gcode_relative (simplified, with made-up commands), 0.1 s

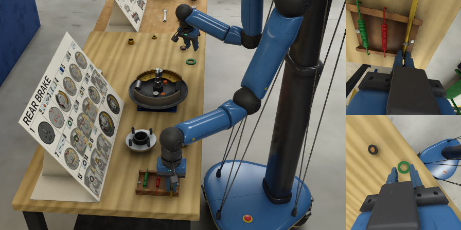R 257 -407 952, -24 -24 -94, -71 71 0, 34. L 508 417 895, 0 0 -100, -97 26 -1, 9. Base. Camera 677 1421 2038, -13 -77 -63, -98 18 -1

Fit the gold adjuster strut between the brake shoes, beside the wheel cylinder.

T2 G91 G1 X0.2 Y0.0 Z10.5 A0.0 B0.0 C0.0 S0.0
